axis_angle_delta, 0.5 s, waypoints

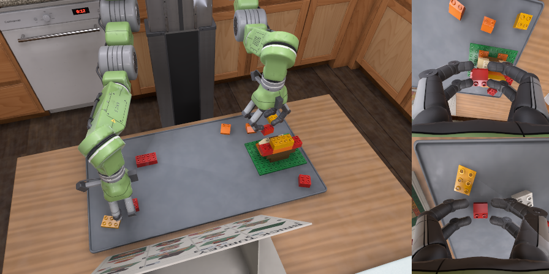R 593 -267 36, 0 0 -100, -100 -8 0, 34, tips 18 -25 131, 18 25 131, -18 25 131, -18 -25 131. L 463 161 127, 0 0 -100, -22 98 0, 21, tips 18 18 131, 18 -18 130, -18 -20 132, -18 20 131. Base. Camera 1042 -136 806, -63 13 -76, 20 98 0

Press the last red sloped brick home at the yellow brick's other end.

right position: 0.0 0.0 0.0; rotation: -0.99 -0.13 0.02 0.1; thumb: 0.0 0.0 -0.1; index: 0.0 0.0 0.0; middle: 0.0 0.0 0.0; ring: 0.0 0.0 0.0
left position: 2.2 6.1 0.0; rotation: 0.00 0.00 -1.00 52.4; gripper: 2.1; index: 0.0 0.0 0.0; middle: 0.0 0.6 -0.3; ring: 0.0 -0.5 -0.2
base: 0.0 0.0 0.0
